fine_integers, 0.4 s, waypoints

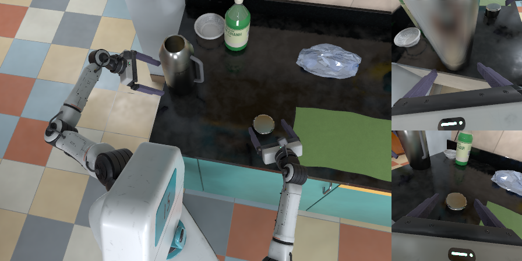R 560 179 79, 29 80 -53, 94 -34 0, 112. L 344 598 67, 64 -31 -71, -44 -90 0, 128. Camera 128 -137 1279, 16 35 -92, 83 -55 -6
55968,17853,7921,-19217,-13451,-10704,11200,34410,59781,6709,26816,-6194,11127,12800

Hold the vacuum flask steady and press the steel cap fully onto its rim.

57484,21503,2833,-19218,-13451,-10703,11200,40328,56821,5314,26902,-6016,11141,12800
